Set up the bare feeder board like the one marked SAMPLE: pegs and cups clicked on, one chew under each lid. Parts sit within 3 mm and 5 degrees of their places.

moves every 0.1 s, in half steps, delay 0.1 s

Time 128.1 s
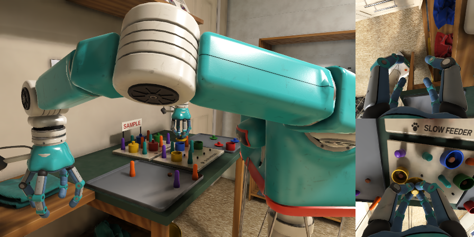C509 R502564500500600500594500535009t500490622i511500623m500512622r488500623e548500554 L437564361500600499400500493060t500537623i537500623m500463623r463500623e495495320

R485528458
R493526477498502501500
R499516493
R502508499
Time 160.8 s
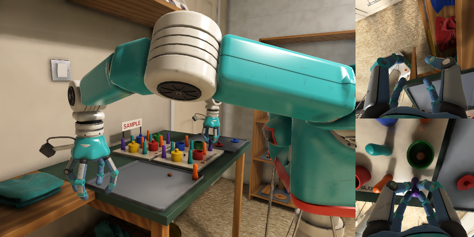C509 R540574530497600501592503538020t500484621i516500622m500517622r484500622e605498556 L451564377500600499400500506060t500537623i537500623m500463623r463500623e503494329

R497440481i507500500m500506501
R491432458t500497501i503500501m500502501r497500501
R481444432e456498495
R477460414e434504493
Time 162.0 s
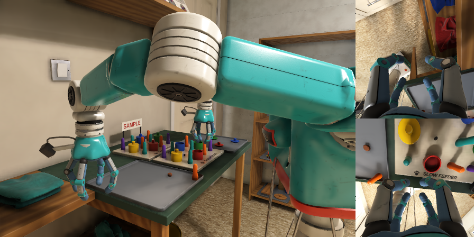C509 R524563480499600501592500538032t500478623i523500623m500522623r478500623e560505543 L451564377500600499400500506060t500537623i537500623m500463623r463500623e503494329

R474520401e416522429
R474522404499500498500e424526426
R476516416e439516431
R483516430
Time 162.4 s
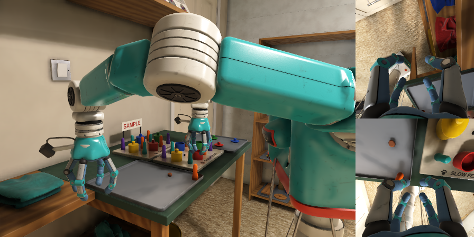C509 R519567462500600501592500538032t500478623i523500623m500522623r478500623e547509531 L451564377500600499400500506060t500537623i537500623m500463623r463500623e503495329

R489512449
R490508467
R496504483
R500504494
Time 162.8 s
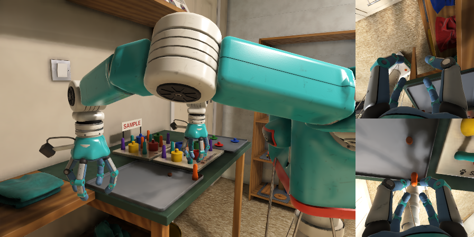C509 R516570452500600500592500538032t500478623i523500623m500522623r478500623e539511521 L451564377500600499400500506060t500537623i537500623m500463623r463500623e503495329

hold
hold
hold
hold
R504508502499502498500
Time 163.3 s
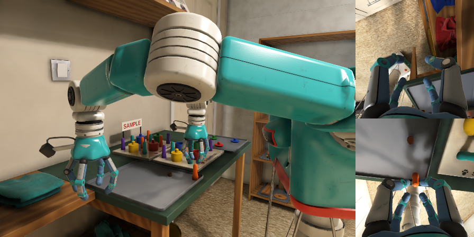C509 R516571452500600500592500538032t500478623i523500623m500522623r478500623e539512521 L451564377500600499400500506060t500537623i537500623m500463623r463500623e503495329

R504520502
R504530502
R503534500t500503500i496500500m500496500r504500500
R503528500t500504500i495500500r505500500
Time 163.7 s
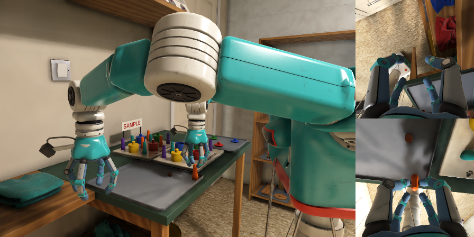C509 R517577453501600500593500537031t500478623i522500623m500522623r478500623e539515521 L451564377500600499400500506060t500537623i537500623m500463623r463500623e503495329

R500516500i495500500m500495500r505500500
R502508499t500504500i495500500m500495500r505500500
Rt500504500i495500500m500495500r505500500
R503498500t500504500i495500500m500495500r505500500
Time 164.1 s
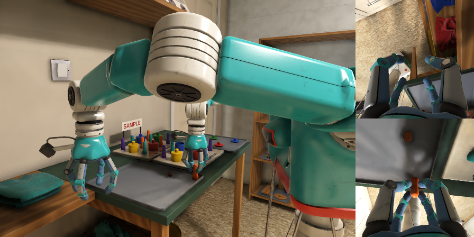C509 R517580453500600500593500537022t500482623i517500623m500517623r483500623e539517521 L451564377500600499400500506060t500537623i537500623m500463623r463500623e503495329

Rt500504500i494500500m500495500r506500500
Rt500504501i494500500m500495500r506500500
Rt500504501i496500500m500495500r504500500
Rt500506497i488500494m500489495r512500494
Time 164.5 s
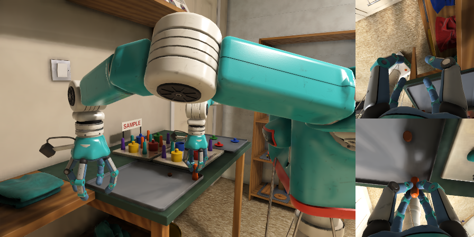C509 R517580453500600500593500537013t500486624i513500625m500513624r487500625e539517521 L451564377500600499400500506060t500537623i537500623m500463623r463500623e503495329

R500494500t500521485i468500475m500470476r532500475
R501476502t500531471i457500453m500459454r543500452
R500456506t500533468i456500447m500458448r544500446
R498440528i457500448m500458450r543500447
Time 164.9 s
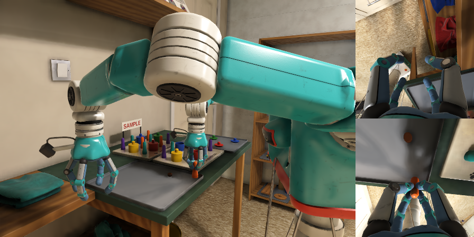C509 R516576453500600500593500537009t500489622i511500623m500511622r489500623e539515521 L451564377500600499400500506060t500537623i537500623m500463623r463500623e503495329

R494430552t500532470i457500449r543500448
R491432573r543500449
R489440586t500531471
R486450595
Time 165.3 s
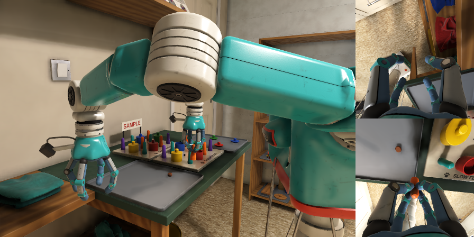C509 R515563465500600499593500537009t500489621i511500623m500511622r489500623e545508529 L451564377500600499400500506060t500537623i537500623m500463623r463500623e503495329

R485458599
R484468602
R486478604
R486496604
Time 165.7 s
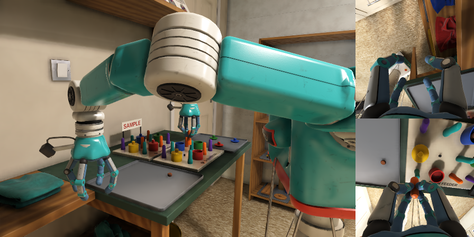C509 R511556489500600499593500537009t500489621i511500623m500511622r489500623e560503543 L451564377500600499400500506060t500537623i537500623m500463623r463500623e503495329

R486514598e547498531
R488532578
R493544556
R496544532
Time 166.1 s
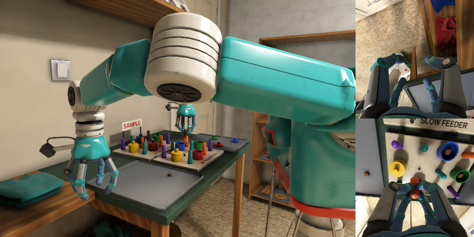C509 R509560505500600499593500537009t500489621i511500623m500511622r489500623e567504547 L451564377500600499400500506060t500537623i537500623m500463623r463500623e503495329

R499536514
R501520504
R502508499
R502500499
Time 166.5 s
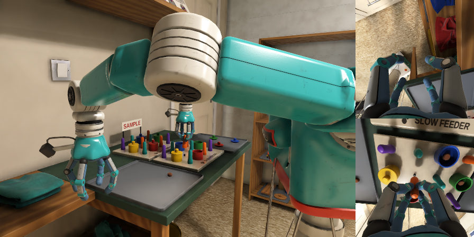C509 R508567509500600500593500537009t500489621i511500623m500511622r489500623e568507548 L451564377500600499400500506060t500537623i537500623m500463623r463500623e503495329

hold
hold
R502508499502500499500
R502518499
R502524499502500499500
